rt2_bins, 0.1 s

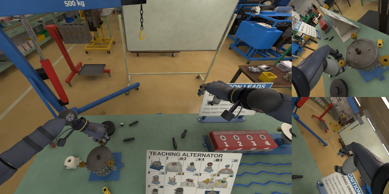R 501 -300 1203, 40 -7 -92, 80 51 31, 39, tips 15 20 124, 24 74 126, 6 74 126, -10 40 66, -21 39 60. L 404 231 977, 0 0 -100, 14 99 0, 19, tips 15 -29 124, 24 -63 125, 6 -62 125, -10 -40 64, -21 -39 58. Base. Camera 131 -3 1603, 69 -2 -72, -3 -100 0

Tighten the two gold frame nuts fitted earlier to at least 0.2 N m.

0 128 128 128 128 128 128 151 128 128 128 128 128 128 128 128 128 128 128 128 128 128 128 128 128 128 128 128 125 246 127 127 128 128 129 128 127 129 128 128 128 127 128 128 128 128 128 128
